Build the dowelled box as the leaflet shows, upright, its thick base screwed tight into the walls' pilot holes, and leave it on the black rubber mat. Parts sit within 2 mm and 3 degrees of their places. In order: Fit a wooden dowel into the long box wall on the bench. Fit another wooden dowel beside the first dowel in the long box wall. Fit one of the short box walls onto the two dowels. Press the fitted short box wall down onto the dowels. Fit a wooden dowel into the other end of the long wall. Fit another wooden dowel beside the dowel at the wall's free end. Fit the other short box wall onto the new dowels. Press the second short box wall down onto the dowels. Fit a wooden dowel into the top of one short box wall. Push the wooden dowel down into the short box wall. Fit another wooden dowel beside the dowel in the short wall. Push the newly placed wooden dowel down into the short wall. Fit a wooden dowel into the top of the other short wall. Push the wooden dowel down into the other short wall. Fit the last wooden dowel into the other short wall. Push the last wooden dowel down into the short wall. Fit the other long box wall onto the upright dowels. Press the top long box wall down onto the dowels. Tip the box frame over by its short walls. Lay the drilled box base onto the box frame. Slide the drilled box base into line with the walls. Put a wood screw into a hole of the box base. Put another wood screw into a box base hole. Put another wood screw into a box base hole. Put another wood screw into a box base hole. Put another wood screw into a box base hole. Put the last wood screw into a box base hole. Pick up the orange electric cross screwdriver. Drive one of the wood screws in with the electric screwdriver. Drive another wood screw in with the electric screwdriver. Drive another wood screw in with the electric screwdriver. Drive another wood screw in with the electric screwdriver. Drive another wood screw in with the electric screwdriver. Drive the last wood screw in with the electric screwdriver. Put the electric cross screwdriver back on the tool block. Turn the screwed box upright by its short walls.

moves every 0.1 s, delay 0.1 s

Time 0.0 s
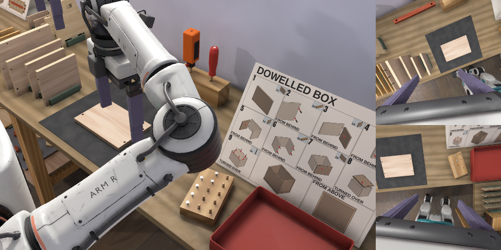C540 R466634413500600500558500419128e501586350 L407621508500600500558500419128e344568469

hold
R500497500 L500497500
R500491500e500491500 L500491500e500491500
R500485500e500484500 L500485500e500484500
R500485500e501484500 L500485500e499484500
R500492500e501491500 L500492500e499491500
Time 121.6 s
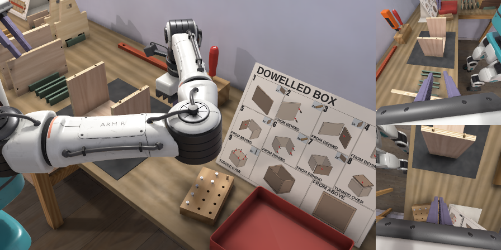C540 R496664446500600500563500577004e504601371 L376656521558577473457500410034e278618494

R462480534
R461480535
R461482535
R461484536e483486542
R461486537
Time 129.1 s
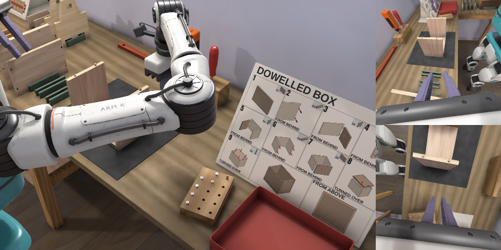C540 R493661456500600500563500578018e503599382 L375656521558577472457500410034e278618494

R537522469
R537523469
R537524469
R537524470
R535524471
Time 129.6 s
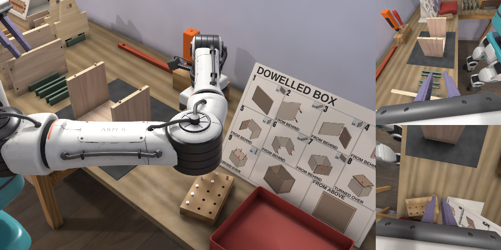C540 R513674439499600500563500578018e504605365 L375656521558577472457500410034e278618494

R531522473
R526518478
R516510487
hold
hold
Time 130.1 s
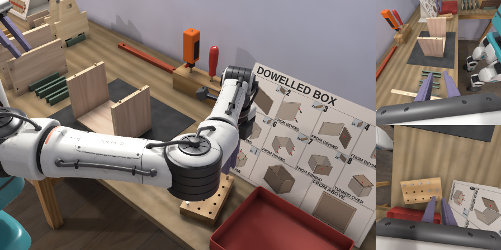C540 R528684426499600500563500578018e503608356 L376656521558577473457500410034e278618494

R499500501500499500500
hold
hold
hold
R500509500
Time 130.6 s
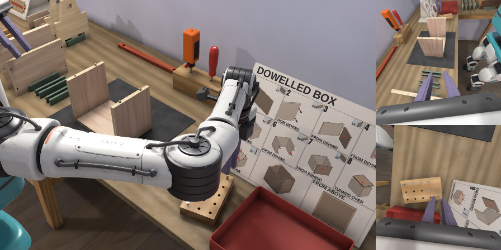C540 R528684427500600500562500578018e503608356 L376656521558577473457500410034e278618494

R500517500500500499500e500501502
R500519500e500501502
R500515501
R500509500
hold
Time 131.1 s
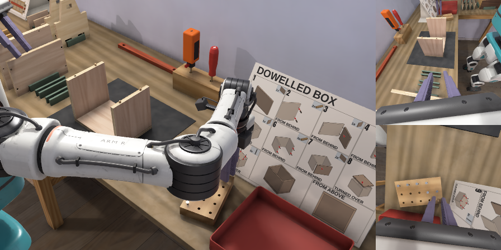C540 R528692427500600500562500578018e504609357 L375656521558577473457500410034e278618494

hold
R500500500500500500482
hold
hold
hold
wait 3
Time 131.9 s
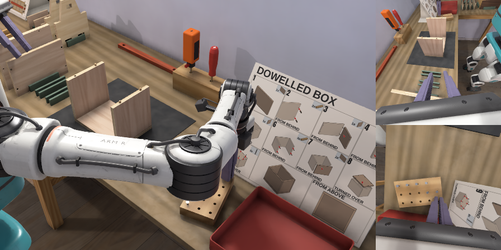C540 R528692427500600500562500578004e504609357 L375656521558577473457500410034e278618494

hold
R500487500
R498475501
R487470510500501500500
R475470519
R466472525
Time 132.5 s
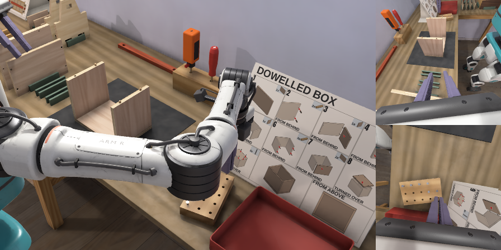C540 R526683428501600500563499578004e504607357 L376656521558577473457500410034e278618494

R462474528500501500500
R460476528e502489523
R459477528
R458478528
R458478528
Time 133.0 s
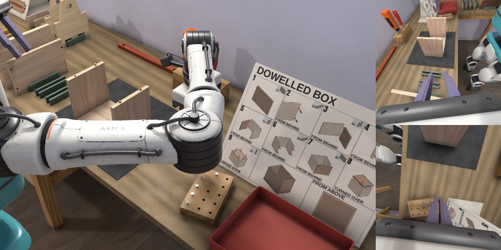C540 R508670441501600500564499577004e504603367 L376656521558577473457500410034e278618494

R458479528
R457479528500500500500e494486535
R457480527
R457481527
R456482527
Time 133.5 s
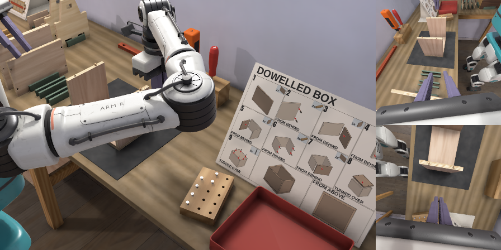C540 R482657458502600500564499577004e502597386 L375656521558577473457500410034e278618494

R455484527
R454486528e481487539
R454488528e478487538
R454491528e476491537
R454494528e473494537
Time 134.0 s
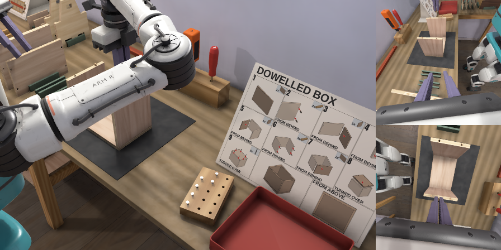C540 R457649473502600499564499577004e492590407 L376656521558577473457500410034e278618494

R454497529e470495536
R454500530501499501500e467497535
R454503530e464501534
R455505530e462502531
R460505527e464502526
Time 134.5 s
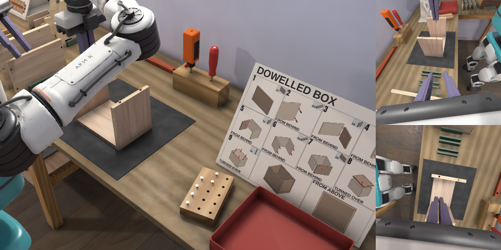C540 R432648488501600499563500577004e474588427 L375656521557577473457500410034e278618494

R468505522e469502520
R482504513
hold
hold
hold
